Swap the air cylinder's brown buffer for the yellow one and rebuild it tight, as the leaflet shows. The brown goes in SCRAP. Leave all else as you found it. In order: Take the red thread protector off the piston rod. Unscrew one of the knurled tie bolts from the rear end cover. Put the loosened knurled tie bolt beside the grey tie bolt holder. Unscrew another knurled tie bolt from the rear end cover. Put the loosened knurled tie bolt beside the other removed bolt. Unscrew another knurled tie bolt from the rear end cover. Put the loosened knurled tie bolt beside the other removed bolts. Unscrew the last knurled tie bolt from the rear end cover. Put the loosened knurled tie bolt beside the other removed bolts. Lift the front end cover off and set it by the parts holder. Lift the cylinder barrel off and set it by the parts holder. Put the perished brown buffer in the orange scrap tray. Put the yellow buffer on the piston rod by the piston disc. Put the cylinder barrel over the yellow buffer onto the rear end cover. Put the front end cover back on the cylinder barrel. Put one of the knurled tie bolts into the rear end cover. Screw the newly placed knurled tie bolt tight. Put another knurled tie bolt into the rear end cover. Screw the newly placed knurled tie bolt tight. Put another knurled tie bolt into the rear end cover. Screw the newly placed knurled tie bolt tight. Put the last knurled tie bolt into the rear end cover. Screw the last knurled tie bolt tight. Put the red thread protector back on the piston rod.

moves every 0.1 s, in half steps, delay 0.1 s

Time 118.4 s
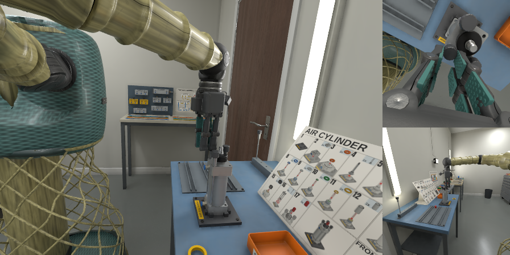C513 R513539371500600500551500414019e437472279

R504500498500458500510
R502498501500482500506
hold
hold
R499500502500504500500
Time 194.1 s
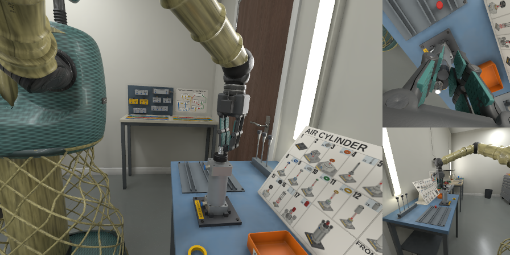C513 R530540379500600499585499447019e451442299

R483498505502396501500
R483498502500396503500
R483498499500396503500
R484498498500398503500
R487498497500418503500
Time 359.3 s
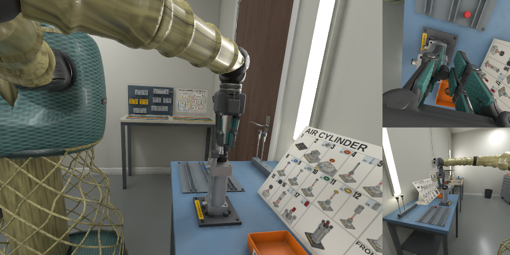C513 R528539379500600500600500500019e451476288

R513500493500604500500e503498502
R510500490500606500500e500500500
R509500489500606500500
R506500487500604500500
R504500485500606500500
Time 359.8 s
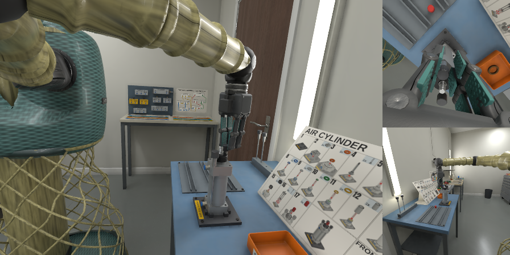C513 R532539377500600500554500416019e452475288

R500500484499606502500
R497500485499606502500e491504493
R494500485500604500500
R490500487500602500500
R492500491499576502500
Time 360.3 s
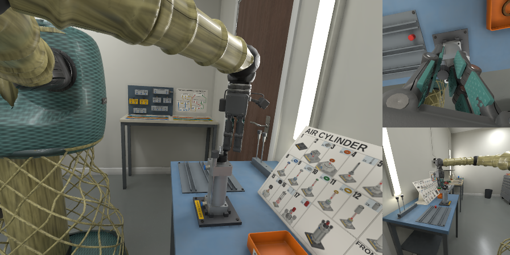C513 R532539373500600501458500409019e449475287

R495500496499542502510
R497500500499518502506
hold
hold
hold
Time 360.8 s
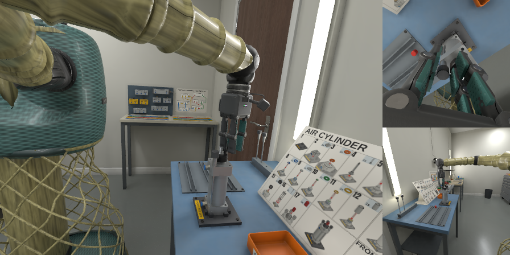C513 R531539371499600500427500432026e448474286

hold
hold
R504498508501458498500
R507498513501414498500e509506505
R508498516500398500500e514506508
R505500517500396500500e514500511
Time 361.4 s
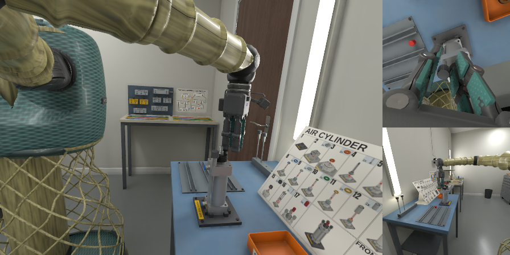C513 R532539373500600500461500408026e449475287

R501500518500394500500e513498510
R496498518500394500500e509500507
R492500517500394500500e504504501
R490500515500394500500e501506498
R489500511500394500500
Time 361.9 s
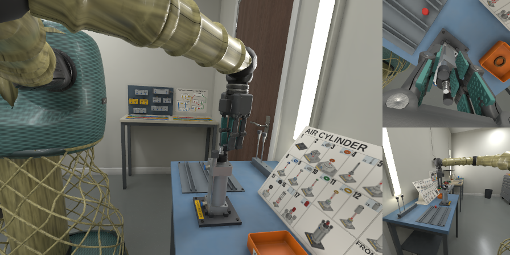C513 R532539377500600500556500417026e452475289

R487500510500394500500
R485498509500394500500
R483498505500394500500
R483498502502396501500e492508494
R484500498502396501500e491510493
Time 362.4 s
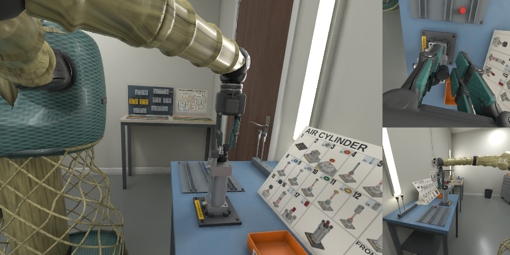C513 R528539379500600500600500504026e452475288

R485500496500398500500e489508491
R487498494500398500500e489506491
R489500491500404500500e489508491
R493500492500432500500
R495500496500464500486
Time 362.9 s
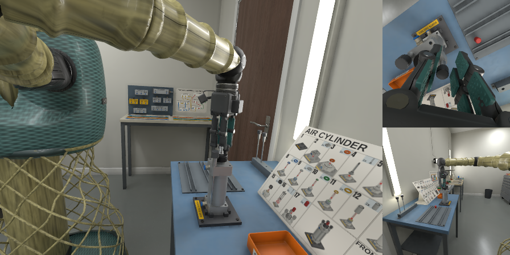C513 R525539377500600500554500584026e448478285

R497498500500486500500
hold
hold
R500498503500504500500
R502498507500538500500
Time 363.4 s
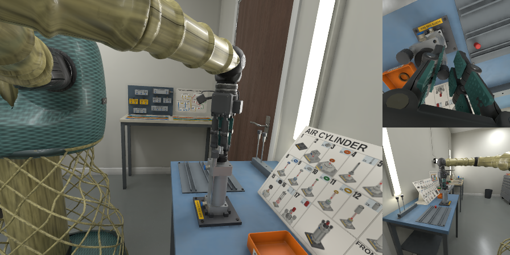C513 R524539377500600500549500587019e448478285

R507498511500578500500
R510498510500598500500
R513498510500602500500e514496511
R513498506500600500500e514500511
R515498504500600500500e513498510
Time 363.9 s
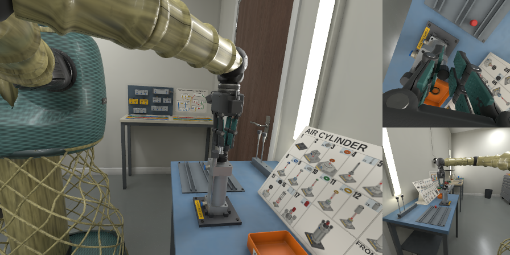C513 R527539379500600500596500528019e450476287

R514498501500600500500e508496506
R514498498500604500500e505496504
R514498496500606500500e503498502
R512498491499604502500
R510498490499604502500
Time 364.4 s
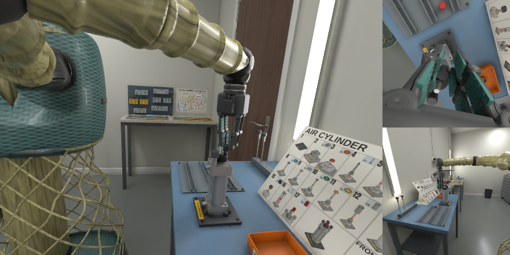C513 R531539378500600500577500436019e452476288

R507498488500606500500
R504498485498608499500
R501498486498606499500e492502494
R498498486500606500500e491506493
R496498486499604502500e491502493
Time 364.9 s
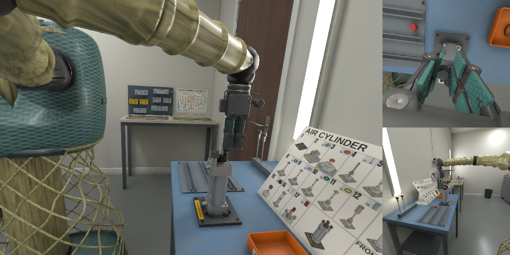C513 R533539374500600500487500401019e451475288

R493498487499602502500e489502491
R492498491499578502500e491496495
R495498496497542500510e497500498
R498498499497518500506
hold
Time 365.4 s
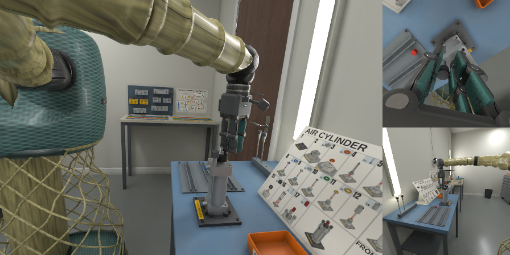C513 R531539371500600500428500431023e448475286

R499498502500500500500
hold
hold
R504500508500456500500
R507500513500414500500
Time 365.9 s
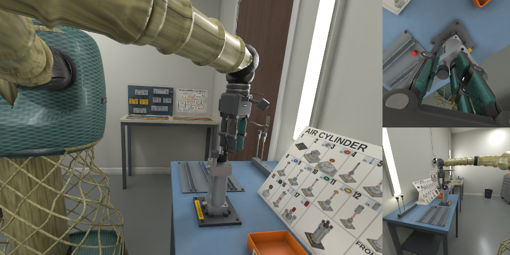C513 R531539371500600500430500429026e448475286

R506500518500398500500
R504498518500396500500
R499498517500394500500
R498500516500394500500e509504507
R495500516500394500500e506510502
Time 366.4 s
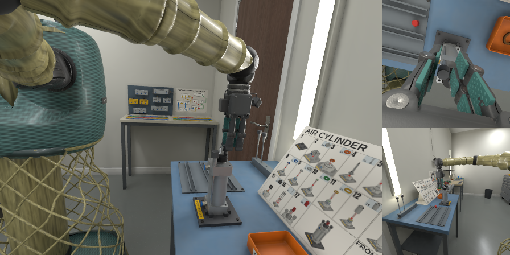C513 R532539376500600500519500402026e451474288

R490500515500394500500
R487498513500394500500
R486500512500394500500
R485498509500394500500
R483500505500394500500e495510496
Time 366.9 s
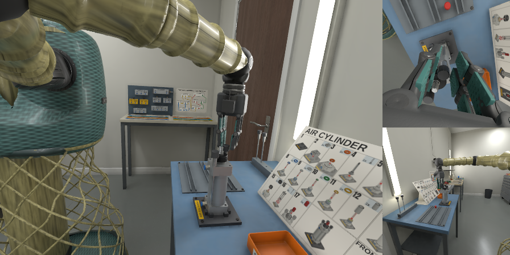C513 R530539379500600500593500464026e452475289

R484500500500394500500e492510494
R484500498500396500500e489506491
R485498496500400500500e489506491
R487498494500400500500e489508491
R489498491499402502500e491506493
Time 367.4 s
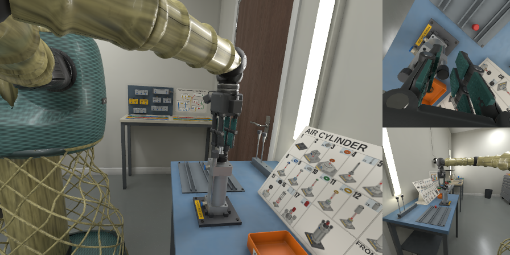C513 R526539379501600500582500558026e450477287

R492498494499430502500
R495500496500464500486
R498500499500486500500
hold
hold
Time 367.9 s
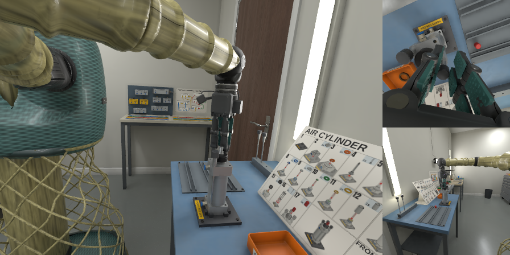C513 R524539377500600500548500587020e448478285

R500498503500504500500
R502498507500538500500
R507498511500578500490
R510498510500598500500
R513498510500600500500e513496510
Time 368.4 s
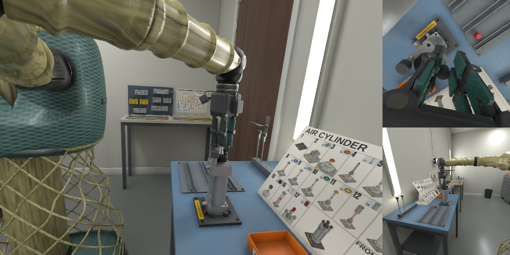C513 R525539378500600500578500562019e449477286

R512498507500602500500e513498510
R515498504500600500500e511496509
R514498501500602500500e509498507
R514498498500604500500e505498504
R514498496500606500500e503496502
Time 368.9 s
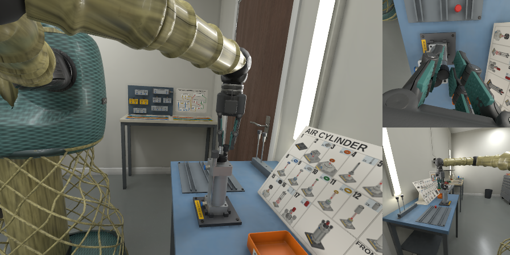C513 R529539379500600500596500471019e452476288

R512498491500606500500e500498500
R509498489500606500500
R507498488500606500500
R504498485500606500500
R501498486500606500500e492504494
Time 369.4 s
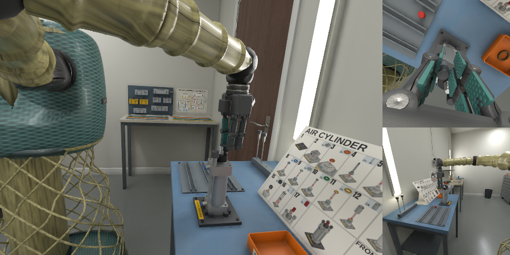C513 R532540376500600500527500404019e451475288

R498498486499606502500
R496498486499604502500
R493498487500602500500
R492498491498576499500
R495498496497542500510
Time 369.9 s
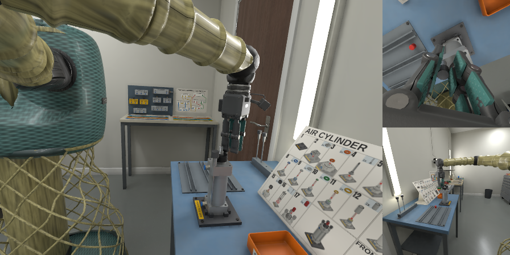C513 R532540372500600501436500423019e449475286

R498498499499518502506
hold
hold
hold
hold
R504500508500458500500
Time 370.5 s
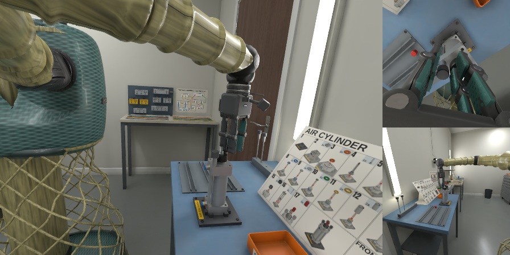C513 R531539371500600500427500432025e448474286

R507500513500414500500e512508507
R506500518500398500500
R504500518500396500500
R499498517501396498500
R496498518500394500500
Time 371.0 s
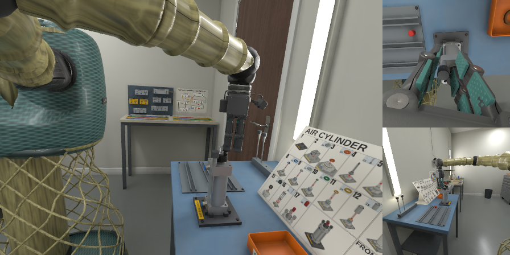C513 R533540374500600500489500401025e451475288

R495498516500394500500e508502506
R492498517500392500500e503510500
R487500513500394500500
R485500509500394500500
R484500508500394500500
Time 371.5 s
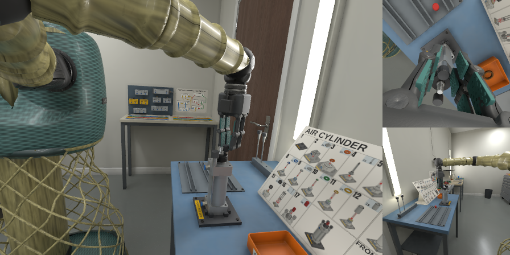C513 R531539378500600500579500438025e452475289

R483498505500394500500
R484498500502396501500e492508494
R484500498502396501500e492512494
R485500496500398500500e491508493
R487500494500398500500e489506491
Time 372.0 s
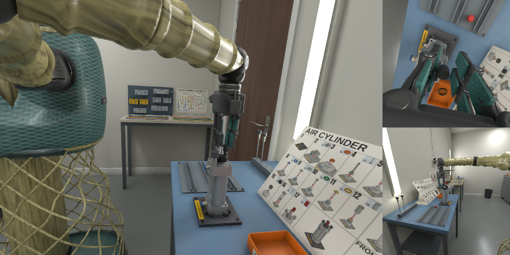C513 R527539379500600500595500532025e450477287

R488498493500402500500e487506490
R492498494500430500500
R497500495500464500486
R498500499500486500500
hold
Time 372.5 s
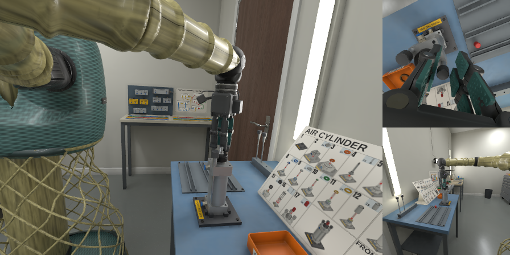C513 R524540377500600501550499587025e448478285

hold
R500498503500504500500
R502498507500538500500
R507498511498578499500
R510498510499598502500
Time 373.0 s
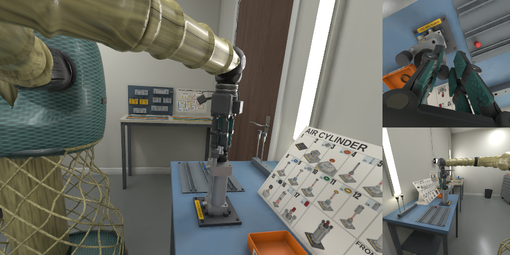C513 R525540377500600501558499581019e448478285

R513498510500602500500e514496511
R512498507500602500500e513498510
R515498504500602500500e511498509
R514498501500602500500e508496506
R514498498500604500500e505496504
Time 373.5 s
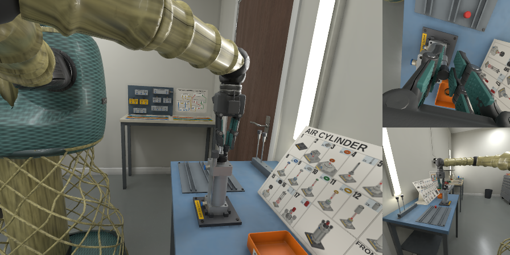C513 R528540379500600500600500500019e451476288

R512498494499604502500e505496504
R512498491499606502500e502498501
R509498489498606499500e498500499
R507498488498606499500
R504498485500606500500
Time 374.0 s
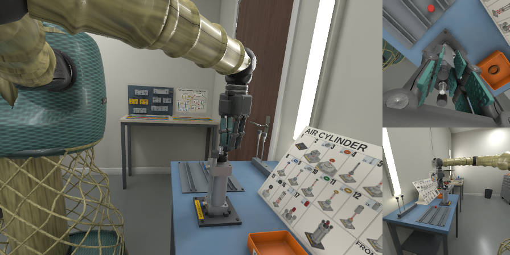C513 R532540377500600500554500416019e452476288

R501498486497606500500
R497498485497606500500
R494498485500604500500e488500493
R491498488500600500500e487506490
R493498492499576502500
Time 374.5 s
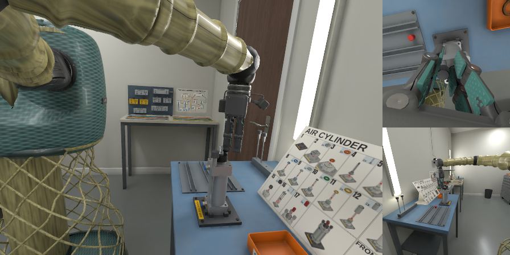C513 R532540373500600501458501409019e449475287

R495498496499542502510
R498498499500518500506
hold
hold
R499500502
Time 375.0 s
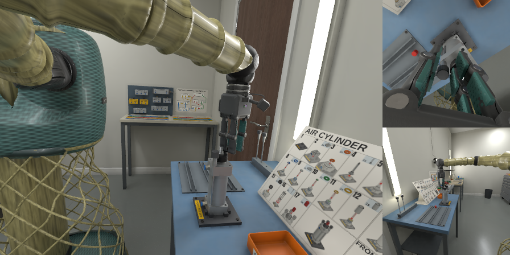C513 R531540371500600501427501432026e448475286

hold
hold
R502498507500458500500
R507498513500414500500
R508500516498398499500
R504500518498396499500e513502510
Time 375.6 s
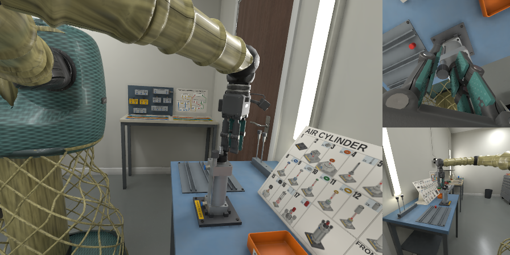C513 R532540373500600501452500412026e449475287

R500498520500396500500e511508506
R496498518500394500500
R495498516500394500500
R490500515500394500500
R489500511500394500500
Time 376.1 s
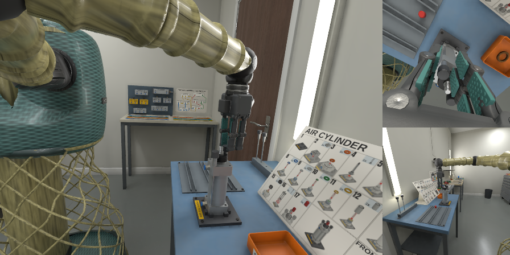C513 R532540377500600500557500418026e452475289

R487500510500394500500e500506500
R485498509500394500500e498508499
R483498505500394500500e495508496
R484498500500396500500e494506495
R484500498500396500500e491506493
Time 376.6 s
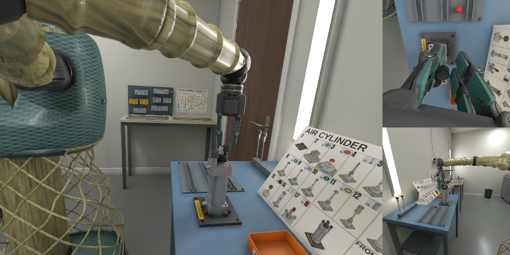C513 R528539379500600500600500503026e451476288

R485500496500398500500e489506491
R487500494500398500500e487506490
R488498493499402502500e491506493
R492498494499432502500
R495498496500464500486
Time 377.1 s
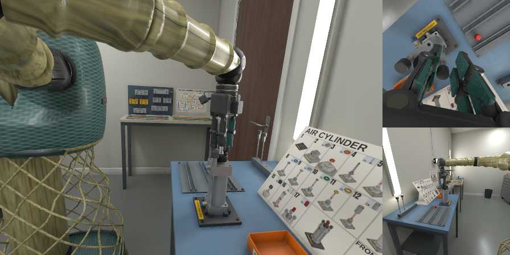C513 R525540378500600500562500578026e448478286

R498500499500486500500
R499500502500496500500
hold
R500500503500504500500
R503500505500538500500
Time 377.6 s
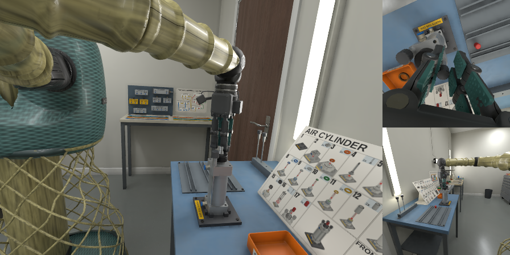C513 R524540377500600500548500588019e448478285

R507500511500578500500
R510500510500598500500
R513500510500602500500e511498506
R513500506500600500500e513498510
R513500503500600500500e508496506
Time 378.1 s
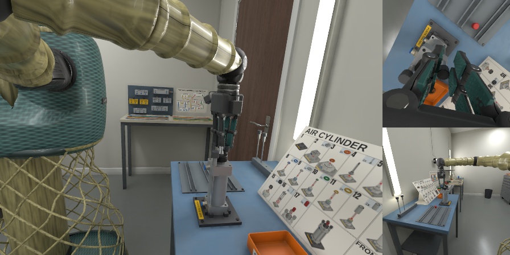C513 R526540379500600500593500537019e450477287

R514500501500602500500e508498506
R515500497500604500500e506496505
R512500494500606500500e502496501
R512500491500606500500e500498500
R509500489500606500500e497500498
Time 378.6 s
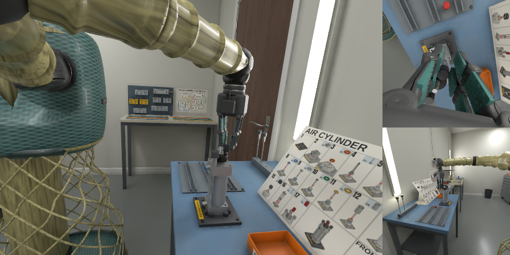C513 R531540378500600500583500444019e452475288

R506500487500606500500e494500495
R504500485500606500500e492500494
R500500484500608500500
R497500485500606500500
R494500488499606502500
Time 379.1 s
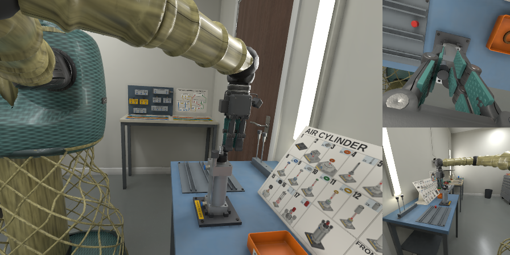C513 R533540374500600500487500401019e450475287

R491500488499602502500
R492500491500578500500e489506491
R495500496499544502510
R497500500499518502506
hold
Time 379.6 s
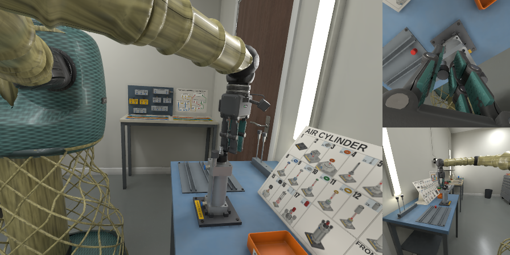C513 R531540371500600500429500430020e448475286

R499498502500502500500
hold
hold
R505500507500458500500
R507498513500414500500
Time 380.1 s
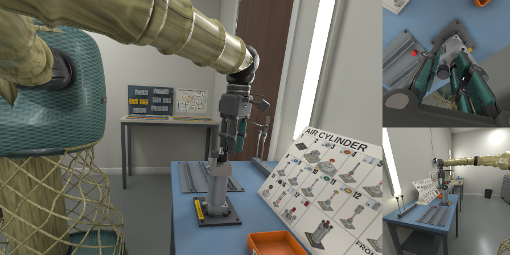C513 R531540371500600500427500432026e448475286

R506498518500398500500
R504500518500396500500e513502510
R499500517500394500500e509508505
R498498516501392498500
R495498516501394498500
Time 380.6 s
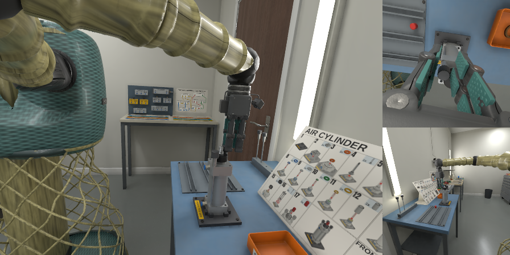C513 R533540375499600500509500400026e451475288

R490502515500396500500
R489498514500394500500
R487498510500394500500e500506500
R484500508500394500500e497510498
R483500505500394500500e495506496
